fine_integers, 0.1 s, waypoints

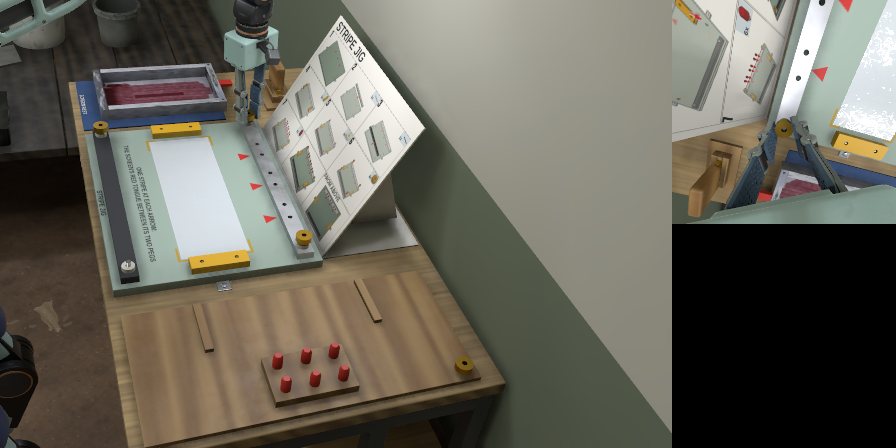R 618 355 62, 1 0 -100, -85 -53 -1, 26. Base. Camera 241 -1023 943, 32 71 -63, 94 -32 12
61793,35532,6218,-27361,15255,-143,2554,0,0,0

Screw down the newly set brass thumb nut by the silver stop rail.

61879,35733,6222,-24818,18926,-277,0,14,-9,1
